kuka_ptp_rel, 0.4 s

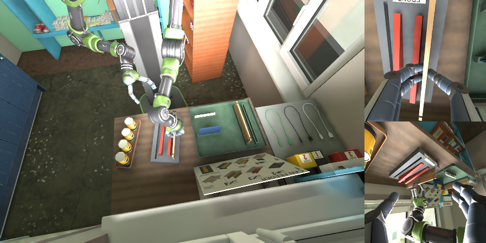R joints -38 -40 139 -54 -68 -53, 369 -125 1000, 68 35 -64, -46 89 0, 109, tips 0 -63 146, 12 63 147, -12 63 146. L joints -32 39 48 -34 -92 -83, 612 -54 885, -5 -8 -100, 42 90 -9, 3, tips 0 11 145, 12 -9 146, -12 -9 146. Torso joints 697. Base. Camera 956 -114 1734, -42 14 -90, 38 92 -4

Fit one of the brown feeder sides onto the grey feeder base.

R: PTP_REL {A1 0.07, A2 0.00, A3 -0.01, A4 0.03, A5 0.05, A6 -0.03}
R: GRIP(109.5)
L: PTP_REL {A1 -0.14, A2 -0.50, A3 0.13, A4 -0.17, A5 0.73, A6 0.73}
L: GRIP(0.0)
